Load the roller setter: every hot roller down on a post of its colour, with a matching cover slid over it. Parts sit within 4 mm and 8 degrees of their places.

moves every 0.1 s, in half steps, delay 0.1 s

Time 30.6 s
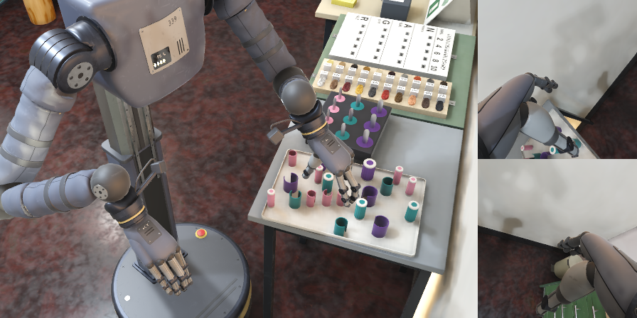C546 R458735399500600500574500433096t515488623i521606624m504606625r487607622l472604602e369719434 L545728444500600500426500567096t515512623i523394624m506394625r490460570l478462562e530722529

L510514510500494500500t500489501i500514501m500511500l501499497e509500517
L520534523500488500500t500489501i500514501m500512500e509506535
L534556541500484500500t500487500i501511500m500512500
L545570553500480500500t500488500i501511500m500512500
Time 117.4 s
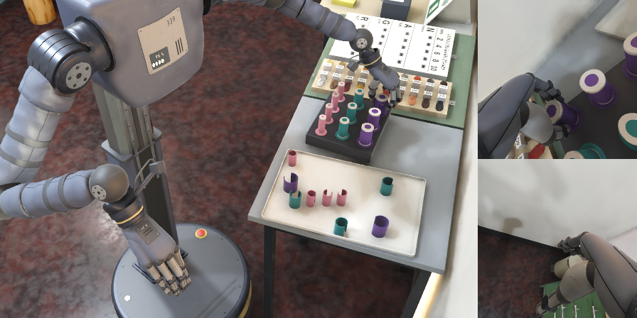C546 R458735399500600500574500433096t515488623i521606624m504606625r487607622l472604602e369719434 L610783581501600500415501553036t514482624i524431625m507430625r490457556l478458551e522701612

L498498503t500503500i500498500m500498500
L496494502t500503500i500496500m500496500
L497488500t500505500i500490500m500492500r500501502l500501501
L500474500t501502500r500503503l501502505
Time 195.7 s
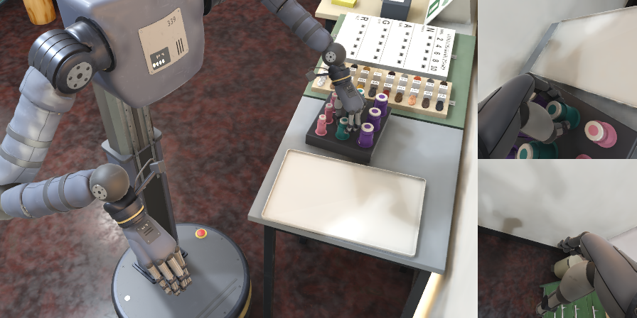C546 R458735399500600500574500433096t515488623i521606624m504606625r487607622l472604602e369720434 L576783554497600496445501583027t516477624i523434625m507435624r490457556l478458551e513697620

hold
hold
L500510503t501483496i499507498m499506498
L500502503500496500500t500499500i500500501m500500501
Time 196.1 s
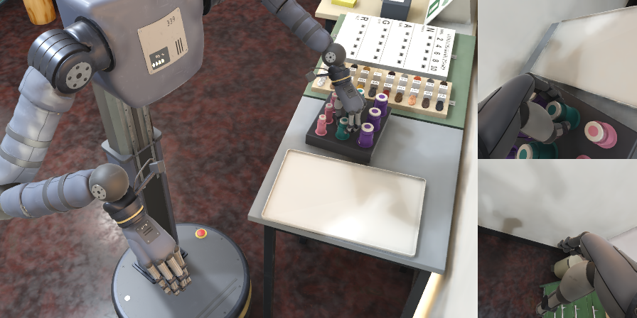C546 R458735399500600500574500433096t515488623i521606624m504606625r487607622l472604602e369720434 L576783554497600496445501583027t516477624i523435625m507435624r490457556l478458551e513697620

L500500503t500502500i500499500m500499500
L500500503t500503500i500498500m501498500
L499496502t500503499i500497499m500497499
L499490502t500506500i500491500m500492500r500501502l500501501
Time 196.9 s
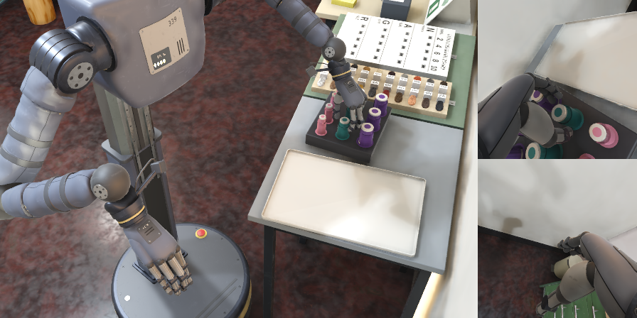C546 R458735399500600500574500433096t515488623i521606624m504606625r487607622l472604602e369719434 L576775555497600496443501582055t516489624i524418625m507419625r490459560l478460555e512690624

L446414488r500501505e429506521
L428422485502502501500r500500504l500500502e404538507
L433440486r500500502l500500501e410546496
L450460489l500500501e431542487
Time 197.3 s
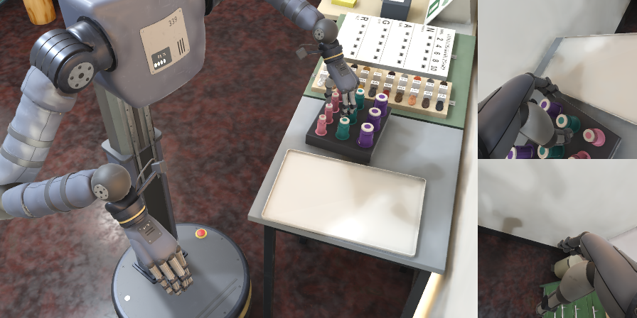C546 R458735399500600500574500433096t515488623i521606624m504606625r487607622l472604602e369719434 L564758552497600497444501583057t516489624i524417625m507418625r490460565l479461558e495694626

L475480493499502502500l500500501e462526491
hold
Ll500499501
hold
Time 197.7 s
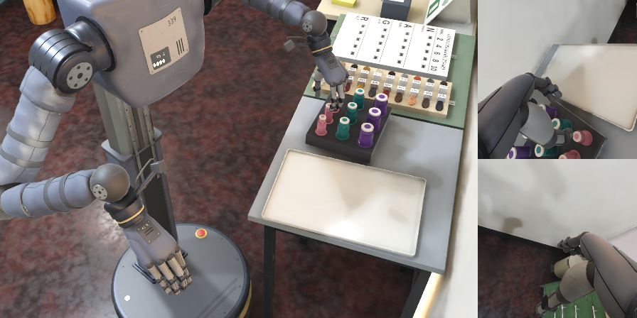C546 R458735399500600500574500433096t515488623i521606624m504606625r487607622l472604602e369719434 L559754551497600496445501584057t516489624i524417625m507418625r490460566l478461559e490698625

hold
hold
hold
L500500500
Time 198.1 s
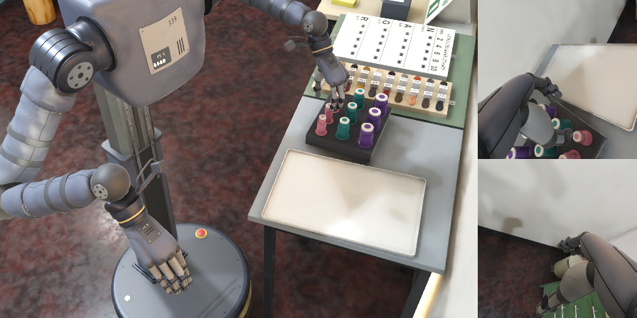C546 R458735399500600500574500433096t515488623i521606624m504606625r487607622l472604602e369719434 L559754551496600496445501584057t516489624i524417625m507418625r490460566l478461560e490698625

hold
hold
hold
hold
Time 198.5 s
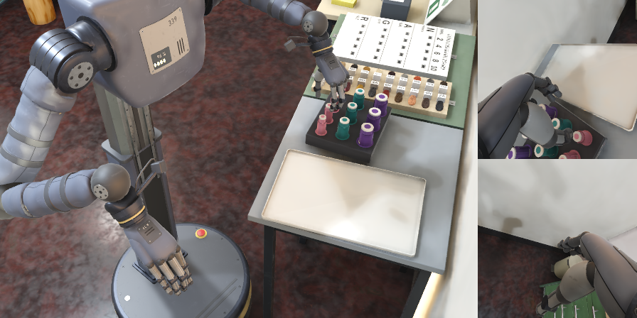C546 R458735399500600500574500433096t515488623i521606624m504606625r487607622l472604602e369719434 L559754551496600496445501584057t516489624i524417625m507418625r490460566l478461560e490697625

hold
hold
hold
hold
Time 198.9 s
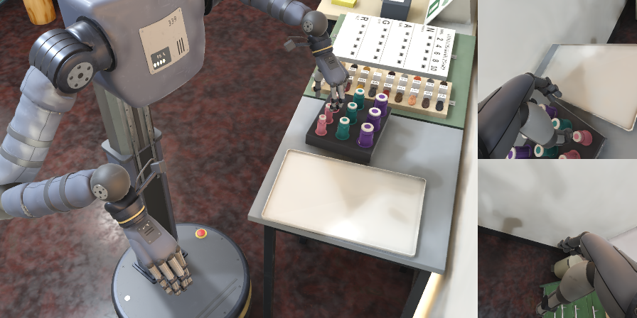C546 R458735399500600500574500433096t515488623i521606624m504606625r487607622l472604602e369719434 L559754551496600496445501584057t516489624i524417625m507418625r490460566l478461560e490697625

hold
hold
hold
hold
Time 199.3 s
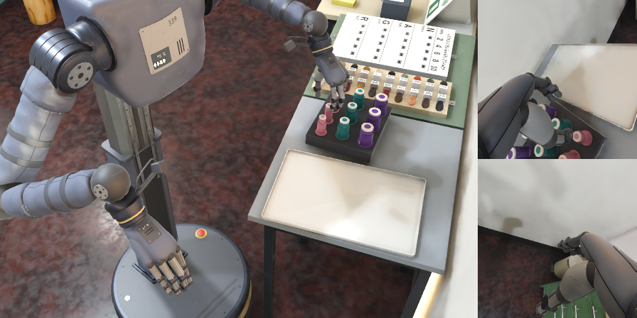C546 R458735399500600500574500433096t515488623i521606624m504606625r487607622l472604602e369719434 L559754551496600496445501584057t516489624i524417625m507418625r490460566l478461560e490697625

done
